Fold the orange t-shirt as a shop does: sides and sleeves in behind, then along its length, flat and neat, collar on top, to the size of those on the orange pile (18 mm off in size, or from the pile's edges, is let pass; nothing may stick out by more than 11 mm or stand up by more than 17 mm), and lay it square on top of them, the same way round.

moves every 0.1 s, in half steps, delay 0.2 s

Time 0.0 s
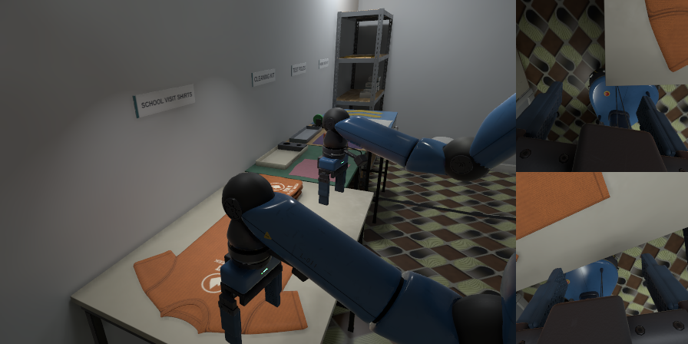C521 R551606467500600500562500579094e611557414 L494605352500600500562500579094e559570311

hold
R500498500 L502500498500502500500
R500496502500502500500 L504502496500504500500
R500492506502504502500 L508502494500506500500
R500490510502504502500 L514504490500510500500
R500486514504506502500 L518506486500516500500
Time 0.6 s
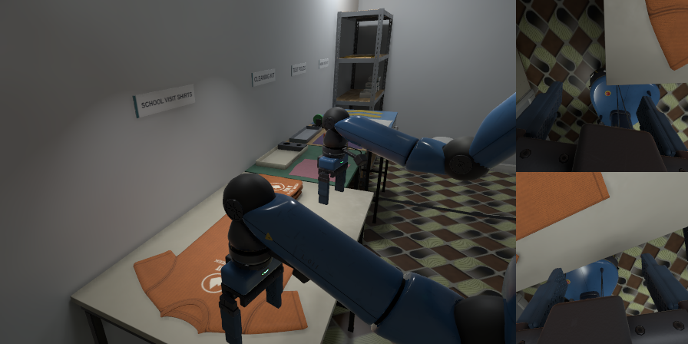C521 R551605467500600501563500578094e611557415 L495606352500600500564500577094e560570310

R498482516504508502500 L522508484500520500500
R498478518504510504500 L526510482500524500500
R498476522506512504500 L528510478500526500500
R498474524506512504500 L532512476500528500500
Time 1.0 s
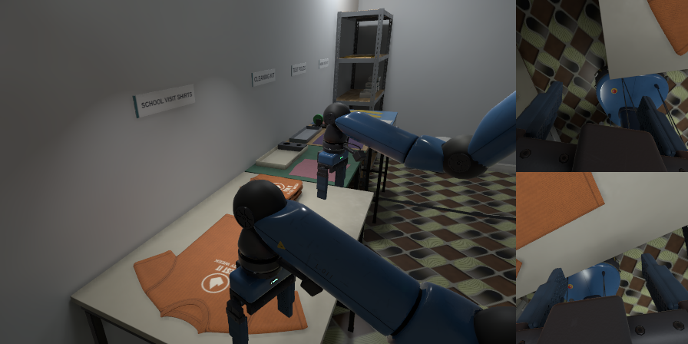C521 R551602470498600503567499575094e610557415 L499607349500600500573500568094e563571308

R498472524506514504500 L536514474500532500500
R498470528506514504500 L538514472500534500500
R496470530508514504500 L538514470500534500500
R496468530508516506500 L540514470500536500500
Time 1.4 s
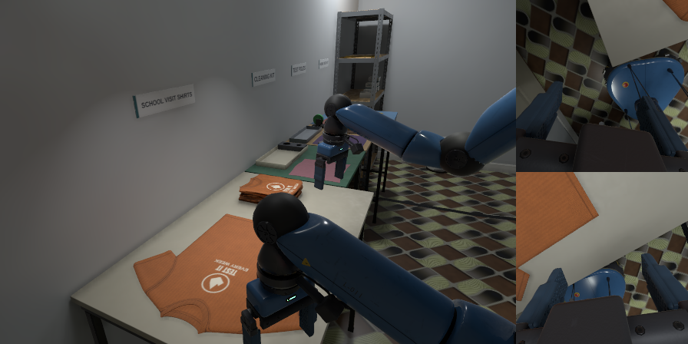C521 R550595476495600508575498566094e609555418 L508611343500600500588500547094e573573302

R496468530506516506500 L540516470500536500500
R498466530506516504500 L540516470500536500500
R498468530508516504500 L540516468500536500500
R498468530508516506500 L540516468500536500500
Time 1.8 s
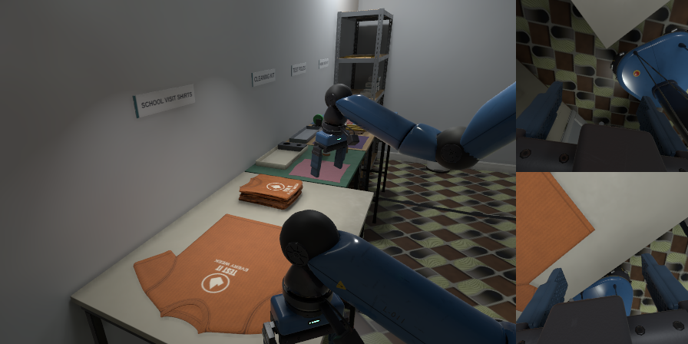C521 R549588483493599514582498557094e608552421 L516614336500600500598500521094e583574295

R496468530508514506500 L540514470498536500500
R498468528508514504500 L540514472498536500500
R498470528506514504500 L538514472500534500500
R498472526506514504500 L534514474500530498500
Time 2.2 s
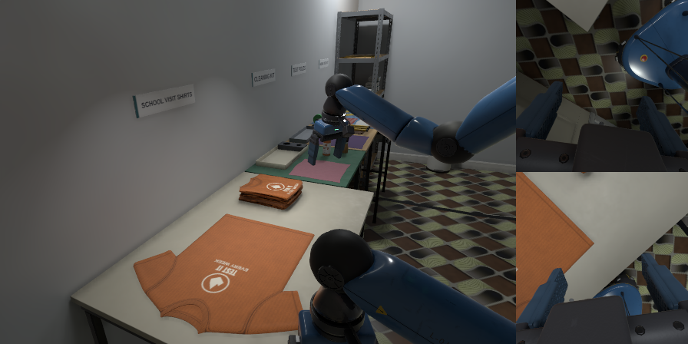C521 R548582489491598520588498548094e607551423 L524617330500600500600500497094e590574291

R498474524506512504500 L532512476500528498500
R498476522506510504500 L530512478500526500500
R498478520504510504500 L526510480500524500500
R498482516504510502500 L522508482500520500500
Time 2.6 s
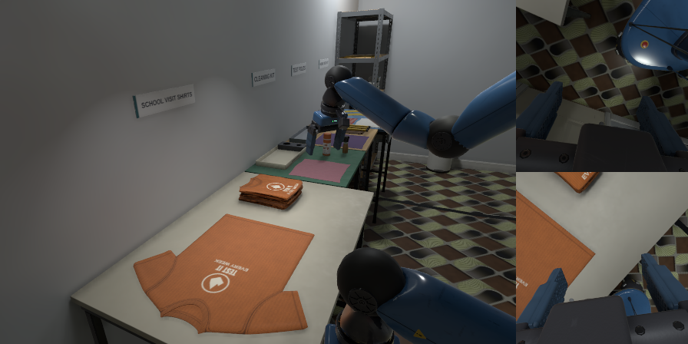C521 R548576495490596525592499539094e606548426 L531620325500600500596500474094e599573286

R500484514504508502500 L518506486500516500500
R500488510 L514506490500512500500
R500492506502502502500 L510504494500508500500
L504502496500504500500
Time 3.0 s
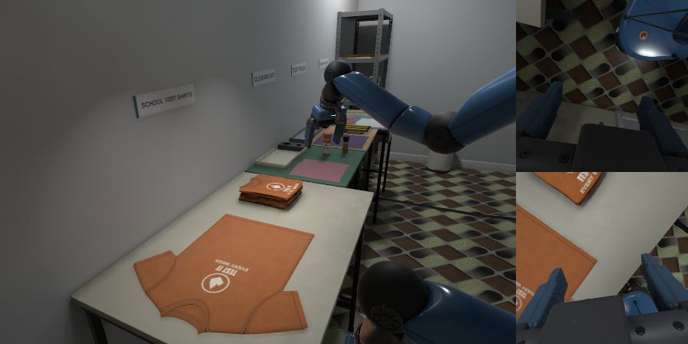C521 R548572498490595529594500533094e605546428 L536622321500600500591500459094e606571282

hold
R500500500
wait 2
R500498500 B501499500
B504497502
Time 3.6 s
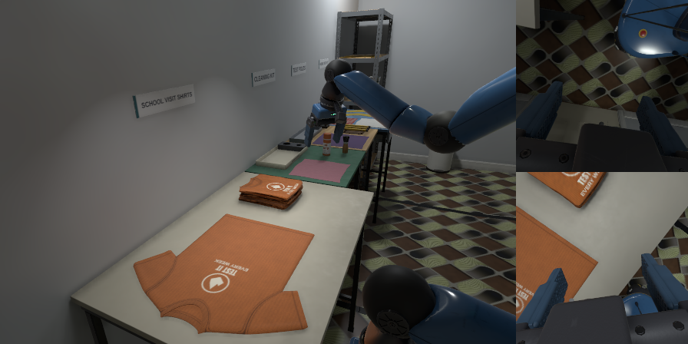C521 R548572499490595529595500533094e605546428 L537622321500600500590500457094e607570282

B508495504
B513493505
B517490507
L498500504 B521487509
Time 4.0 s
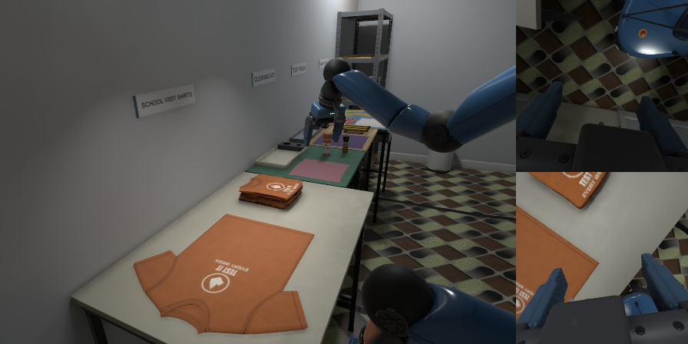C521 R546571499489595529594500533094e603546429 L537622321500600500591500458094e606570284

B524485510
B527484511
B529482513
B531481514
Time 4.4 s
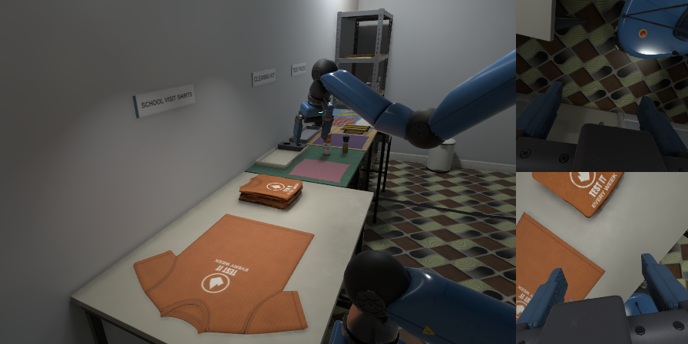C521 R536572509489595529593500536094e595546441 L532622330500600500592500461094e603570296

B533479514
B535478515
B537478516
B538478516
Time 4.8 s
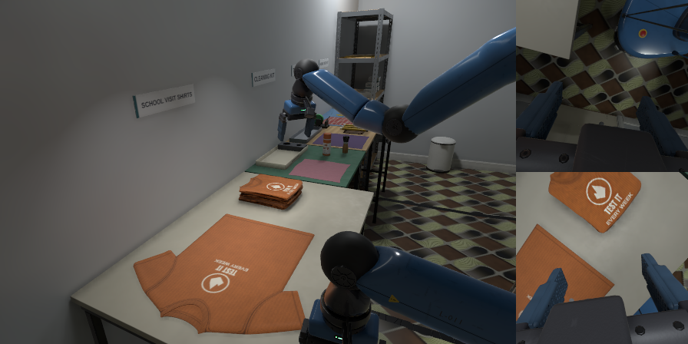C521 R523572520487595528592500540094e584546456 L526622341500600500594500465094e598570311

B537477516
B537477516
B537478515
B535479515
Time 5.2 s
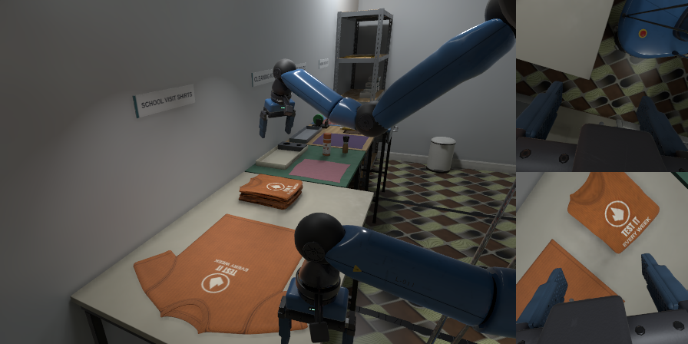C521 R506572532486595528590500544094e570546471 L518622355500600500595500469094e592570327

B533480514
B531481514
B529482512
B526484511
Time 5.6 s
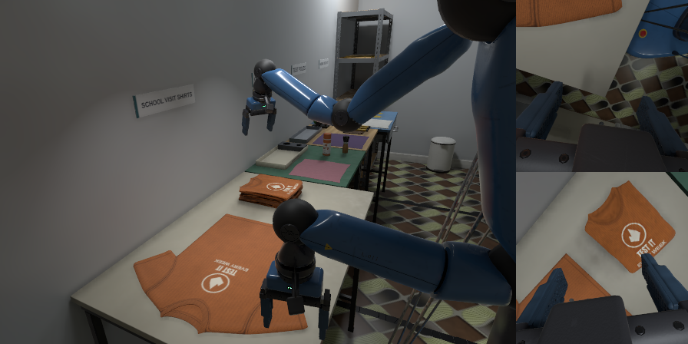C521 R493572542485595527588500548094e561546481 L512622365500600500596500473094e587570338

B523486510
B520488509
B516490507
B512493505
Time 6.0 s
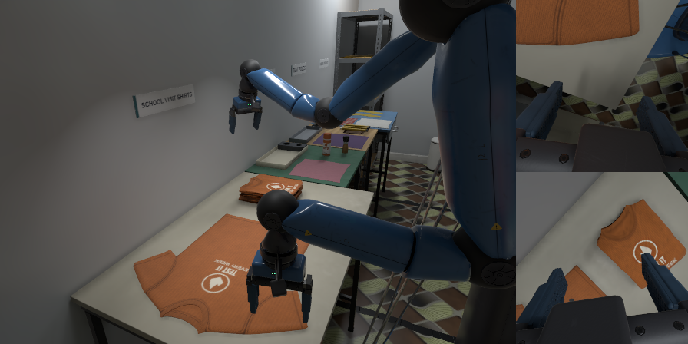C521 R480572550484595526586500551094e550546492 L505622373500600500597500477094e582570350

B507495503
B503497501
hold
hold
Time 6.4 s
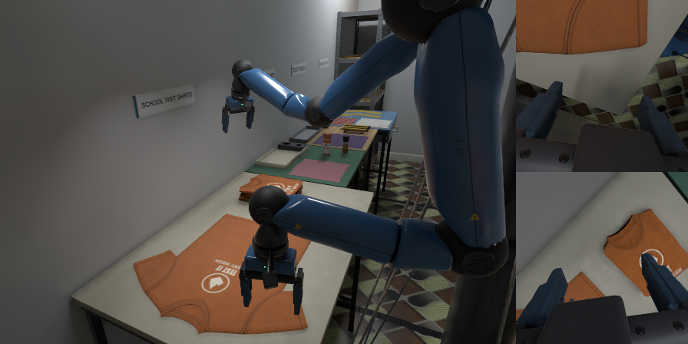C521 R474572554484595526585500552094e545546496 L502622378500600500598500478094e579570355

hold
hold
hold
hold
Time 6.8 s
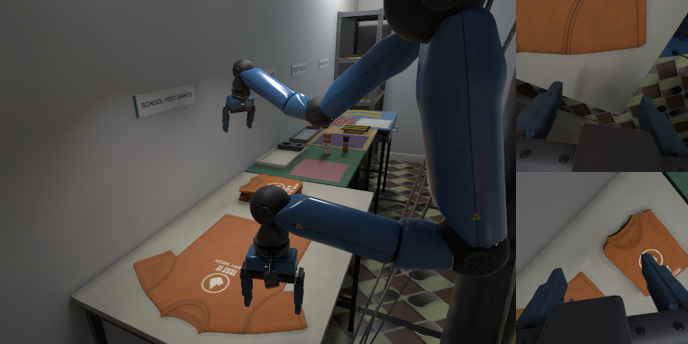C521 R475572553483595526585500552094e546546497 L503622377500600500598500478094e579570355

hold
hold
hold
R504500498500502500500 L496498502
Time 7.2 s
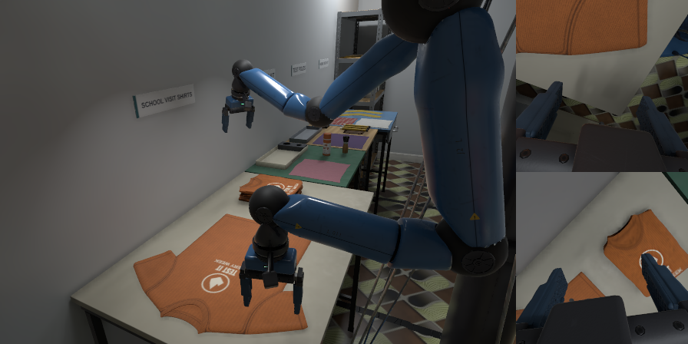C521 R474572554484595526585500552094e545546497 L502622378500600500598500478094e579570355

R506504496498506500500 L488496506500502500500
R508508494496512500500 L478494512500504500500
R512510492496518500500 L468492516500504500500
R516512490494522500500 L458490520500504500500
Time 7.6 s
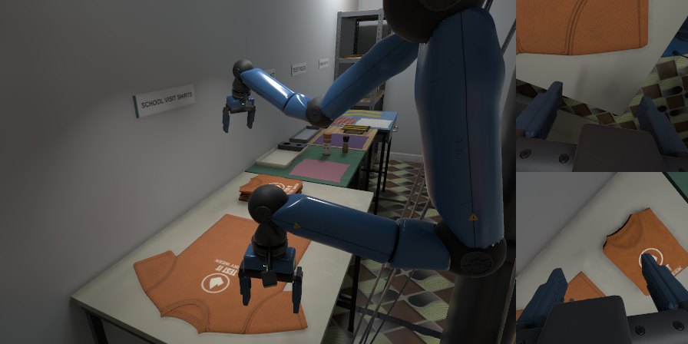C521 R475572553484595526587501550094e546546496 L501622378500600500597500477094e576571356

R520514486492524498500 L452488522500506500500
R524516484492528498500 L446486526500508500500
R526518484492532500500 L442484528500508500500
R526520482490534500500 L438482532500508500500
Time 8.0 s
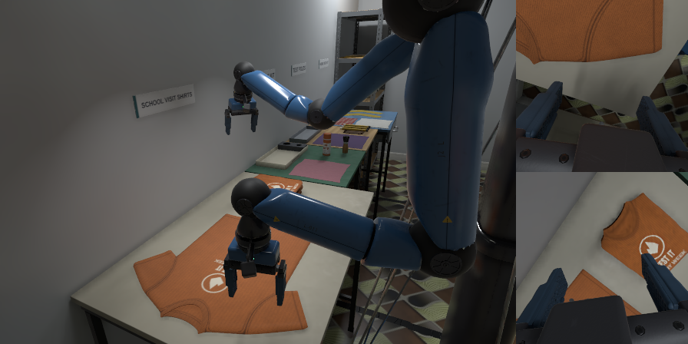C521 R478575551489596524593502536094e547548496 L493620382500600500597500474094e568573358

R528520482490534498500 L436482532500508500500
R528520482490534498500 L434482532500508500500
R526520482490534500500 L434484532500508500500
R526520480490534498500 L436484532500510502500
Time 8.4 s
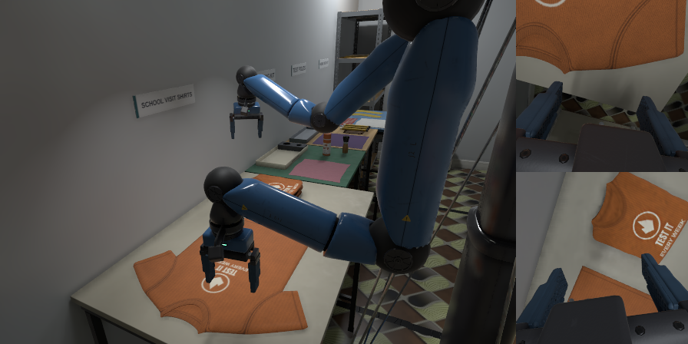C521 R484579547495598519599503512094e549550494 L479616389500600500595500468094e553574363

R526518482490532498500 L440484530502508502500
R524516484492528500500 L444484528502508500500
R522516484492526500500 L450486524500506500500
R518512486494522498500 L458488522500506502500
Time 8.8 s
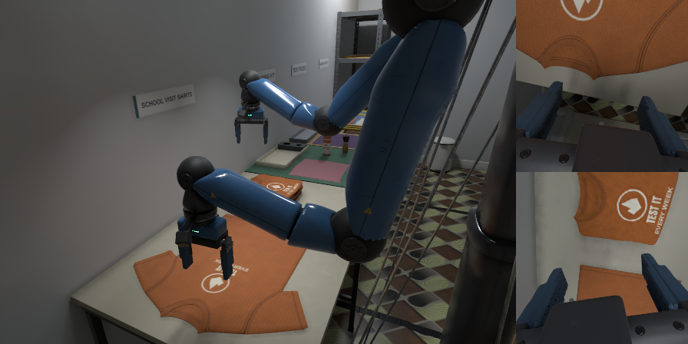C521 R490584543500599512599502483094e553553493 L463612397500600500592500461094e535572370

R514508490494518500500 L466490518
R510508492496514500500 L476492512500502500500
R508506494498508500500 L486494506500502500500
L494496502
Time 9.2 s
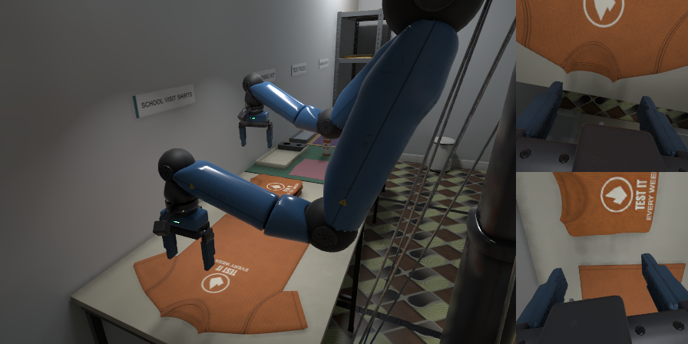C521 R494586540502600508595501469094e554555492 L455610401500600500591500458094e528570372

L498500500
L500500500
hold
hold
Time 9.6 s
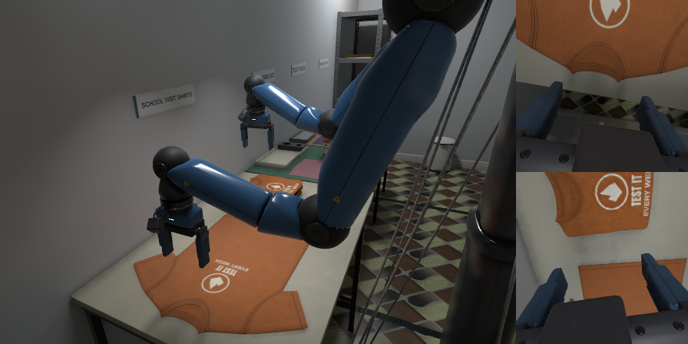C521 R495587540502600507594501465094e555555492 L453610402500600500590500457094e526569373

R498502496 L498500502
R496508492498502500495 L494502504500500500495
R492516484 L488502506
R486522478498502500489 L482504508500500500489
R484528470 L478506510
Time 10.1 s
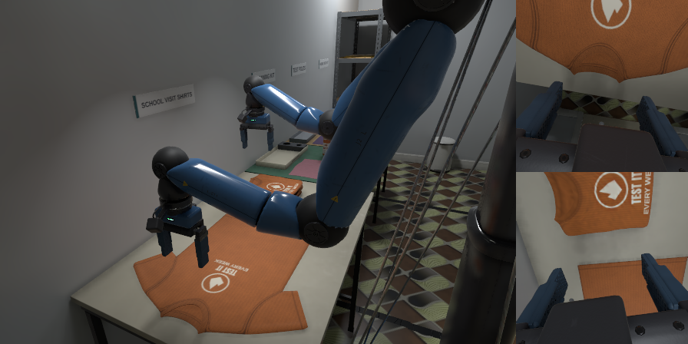C521 R494588538502600506593500464094e555555492 L452610402500600500590500457094e525569374

R482532466498504502483 L476506512500500500483
R478536462 L472506514
R476538460498504502493 L470508516500500500493
R476540458 L468508516
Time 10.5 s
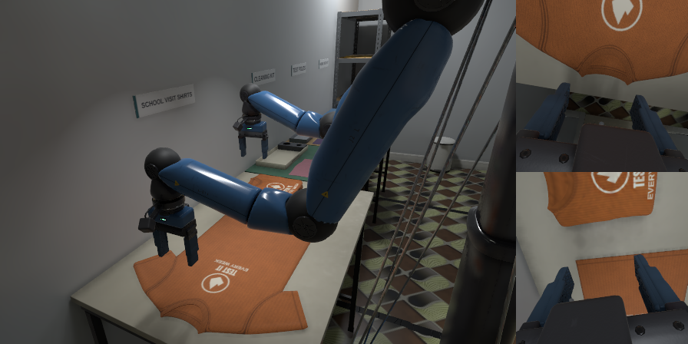C521 R490595532501600505593500463077e555557489 L447611405500600500590500457077e521567375

R476542456496504500493 L468508516500500500493
R476542456496504502500 L468508516
R476540460498504502494 L468508516500500502494
R480538462498502502500 L472508516
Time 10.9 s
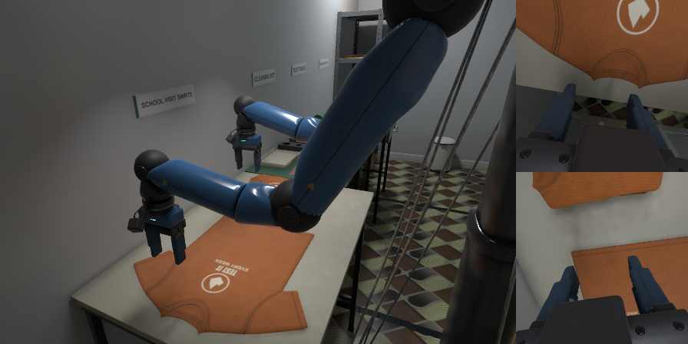C521 R484605521501600502592500460063e554558484 L439614409501600500590499457063e513563379

R482534464498502502496 L476506514500500500496
R484528468498502502500 L478504512
R486522476498502502500 L480504508
R490516482498502500500 L486504506
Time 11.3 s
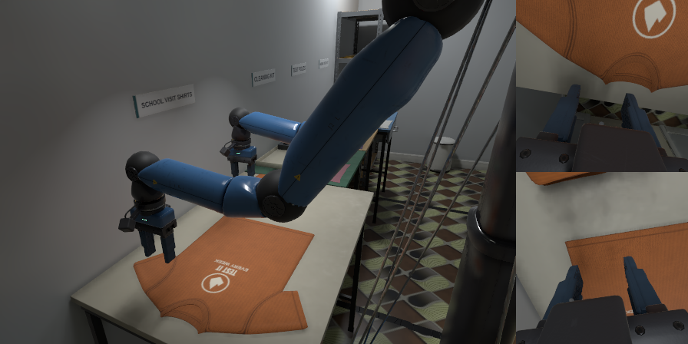C521 R480613514500600501591500458053e553558481 L434615411500600500590499457053e508560381

R494510488 L492500504
L498500502
hold
hold
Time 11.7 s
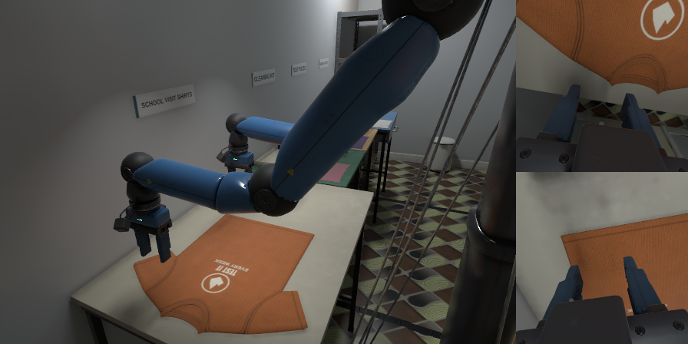C521 R478616511500600500590500457053e552558480 L431616413500600500590500457053e505558382

hold
R500502500 L500500500
R500508500e502508500 L500508500e500508500
R500520500e502522500 L500520500e500522500
R500536500e502536500 L500534500e502536498
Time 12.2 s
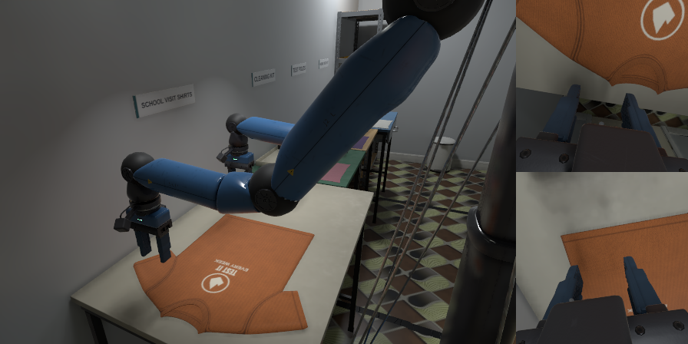C521 R478617511500600500590500457053e552558480 L431617413500600500590500457053e505558382

R500548500e502542500 L500546500e500542498
R500552500e502544500 L500554500e500544498
R500548500e502544500 L500548500e500544500
R500542500e502544500 L500542500e500544500
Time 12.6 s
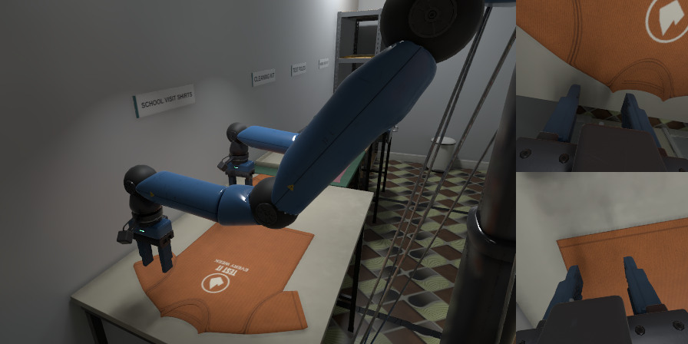C521 R478625511500600500590500457053e552565480 L431625413500600500590500457053e505564382

R500540500e502544500 L500542500e500544498
R500542500e502544500 L500544500e502544498
R500542500e502544500 L500542500e502544498
R500540500e502544500 L500538500e502544498
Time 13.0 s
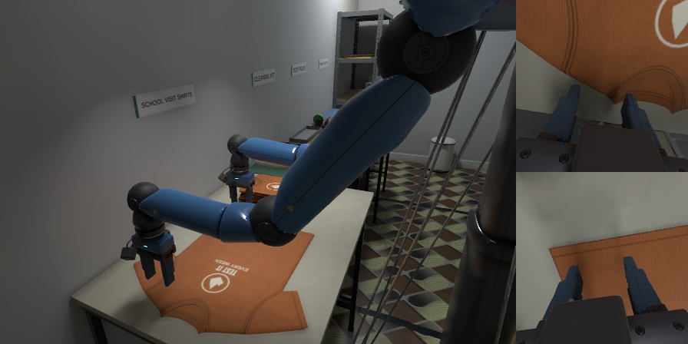C521 R478635511500600500590500457053e552574480 L431635413500600500590500457053e505574383

R500532500e502544500 L500532500e502544498
R502518500e502530500 L502518498e502532498
hold
hold
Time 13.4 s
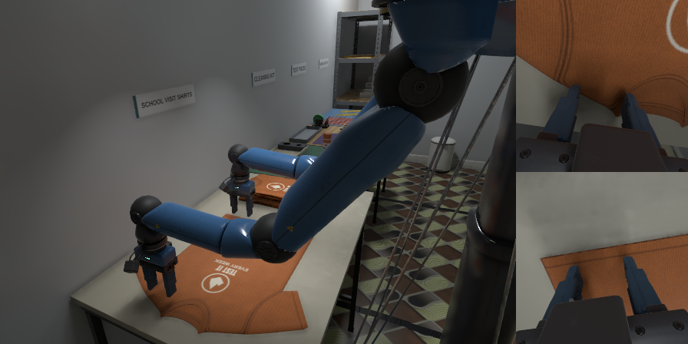C521 R478643511500600500590500457053e552585480 L431643413500600500590500457053e505585382

R500500498
hold
hold
R500504500 L498504502
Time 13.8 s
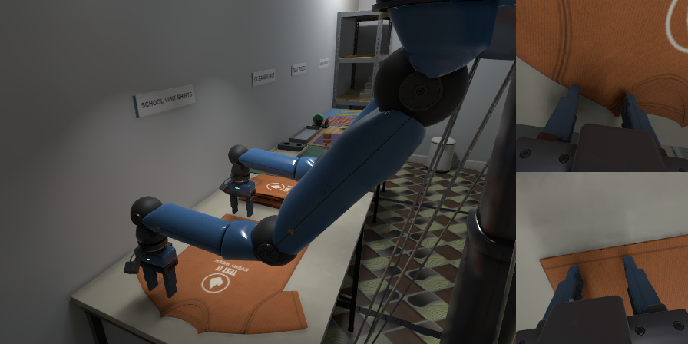C521 R478643511500600500590500457053e552585480 L431643412500600500590500457053e505585382

R498508500 L498508502
R498512500 L498510502
R496514498 L498514502
R496514498 L498516502
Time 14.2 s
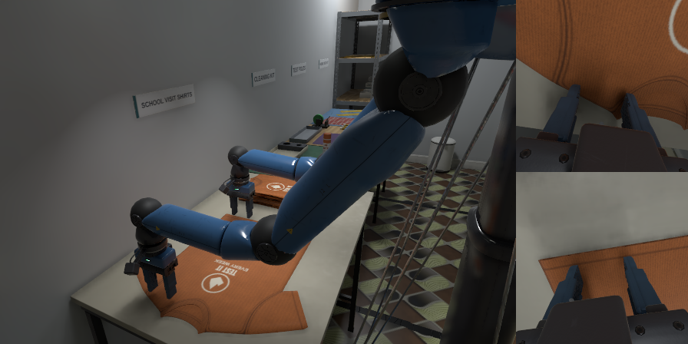C521 R478645511500600500590500457053e552585480 L431645413500600500590500457053e505585383

R496514498 L498514502
R496512498 L498512502
R496508500 L498508500
L500504500
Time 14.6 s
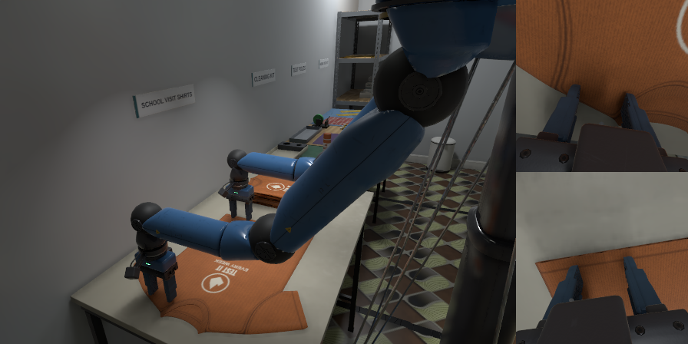C521 R477648510500600500590500457053e551585480 L430648413500600500590500457053e504584383

hold
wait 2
R502502500
L500502500
R500502500 L500506500
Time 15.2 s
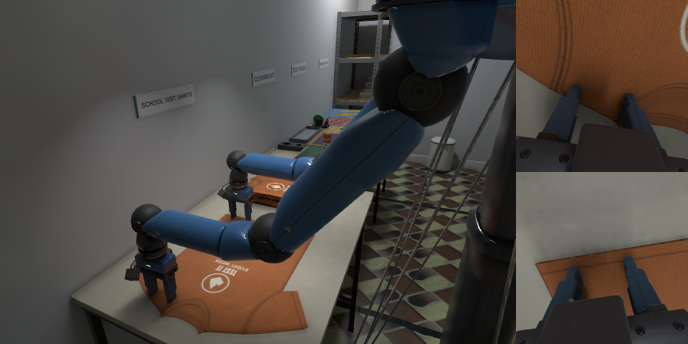C521 R477648510500600500590500457053e551584480 L430649413500600500590500457053e504584383

R500502498 L500506500
R500502498 L500506500
R500502500 L500506500500500500497
R500502500 L502506500
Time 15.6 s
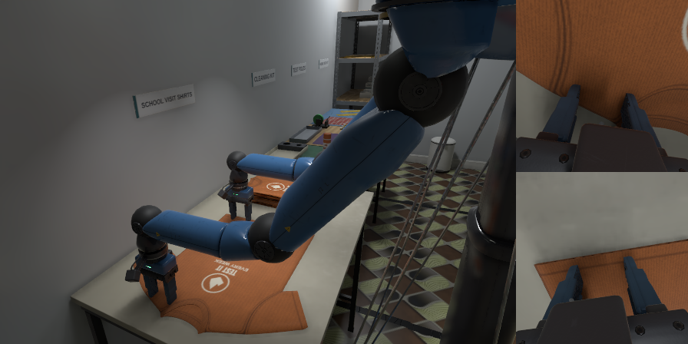C521 R477649510500600500590500457053e551584480 L430650413500600500590500457053e504584383

R500502500
R500502500
R500502500500500500497
R500504500 L500506498
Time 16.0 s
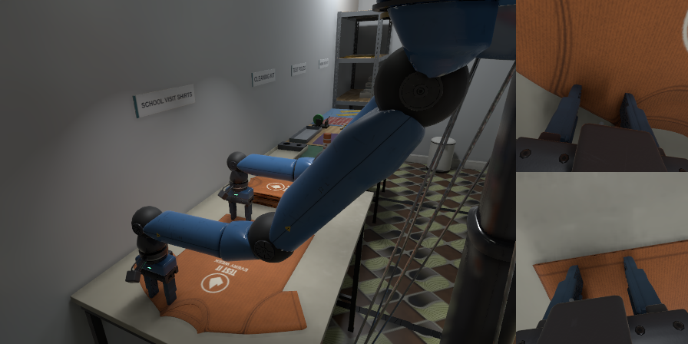C521 R477650510500600500590500457053e550584480 L430650414500600500590500457050e504584383

hold
L502504498500500500503
R500502500
R500504500 L502506500
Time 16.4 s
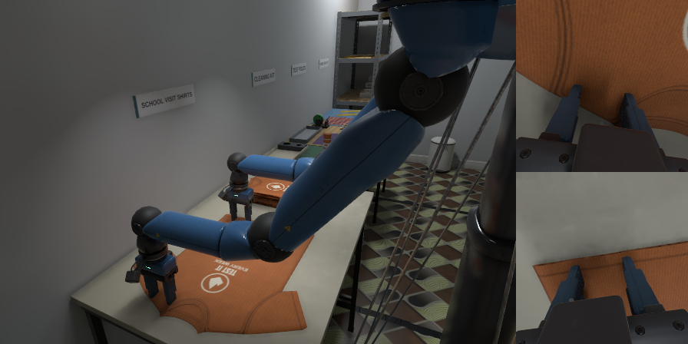C521 R477650510500600500590500457050e551584480 L430650413500600500590500457050e504584383

R500504500
R500502500500500500503
L500506498500500500497
hold
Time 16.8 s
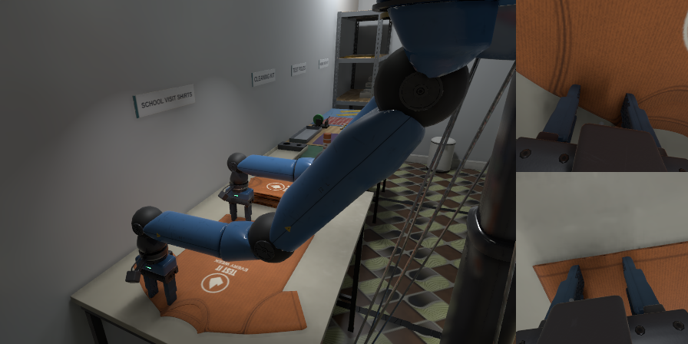C521 R477650510500600500590500457050e550584480 L430650413500600500590500457053e504584383

hold
R500504500500500500503 L502506500500500500509
R500504500500500500497
hold
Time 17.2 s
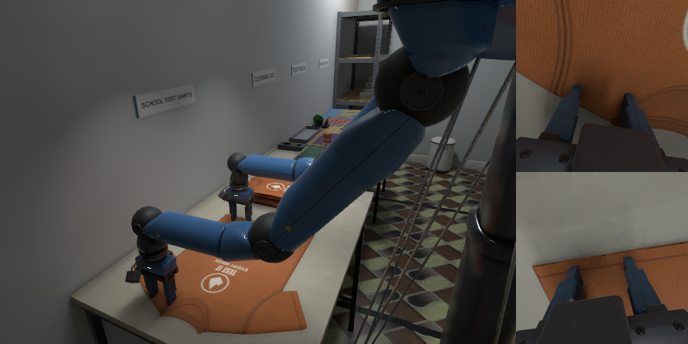C521 R477650510500600500590500457053e551584480 L430650413500600500590500457050e504584383

hold
hold
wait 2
R500504500500500500496 L502506498500500500494
hold
